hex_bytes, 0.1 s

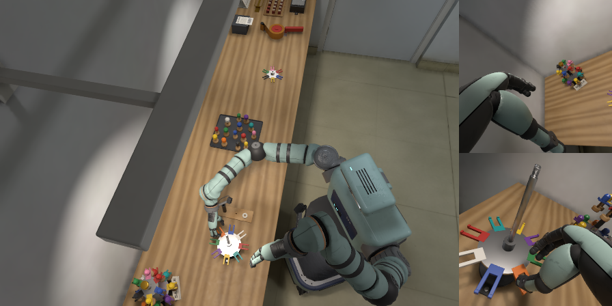R -118 1360 378, 32 94 -13, -35 0 -94, 37, tips 13 14 104, 17 64 105, 3 64 105. L 62 858 164, 0 100 0, 95 0 30, 81, tips 13 10 103, 18 -89 104, 3 -90 105. Base. Camera 1498, -5 87 49, 100 6 0

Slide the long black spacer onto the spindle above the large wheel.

7986E87F38087E28058AD80080080080080080080080080080B8057FD800800800000800800800800800800800800800800800800
